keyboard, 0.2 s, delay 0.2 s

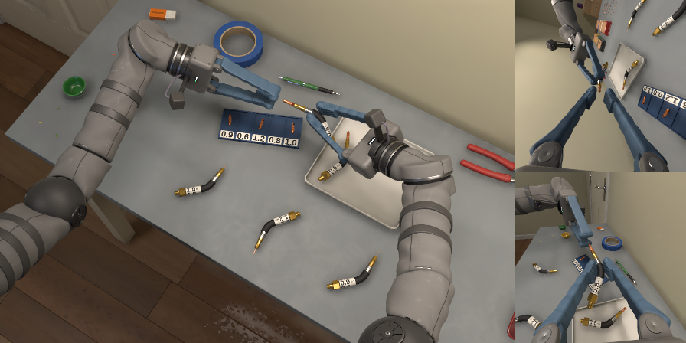R 85 1025 563, -66 35 67, 65 -18 73, 13. L -6 1012 598, 92 25 -29, -26 97 3, 16. Camera 1177, -3 92 40, 100 3 0

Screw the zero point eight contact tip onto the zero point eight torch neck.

R> x13 L> d3 e1
